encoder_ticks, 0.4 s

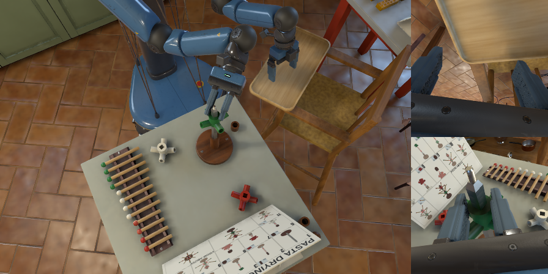R joints -36 36 86 -71 -100 -121, 637 -64 1063, 57 -73 -37, -79 -62 0, 31. L joints 12 9 113 4 -108 -4, 513 297 847, 26 -1 -97, -12 99 -4, 94. Torso joints 613. Base. Camera 980 -258 1859, -34 16 -93, 48 88 -3
1635,2460,3031,1244,911,672,31,2190,2154,3332,2091,825,2005,94,613,0,0,2048

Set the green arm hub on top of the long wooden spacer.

1635,2410,2956,1262,954,791,26,2190,2154,3332,2091,825,2005,94,613,0,0,2048
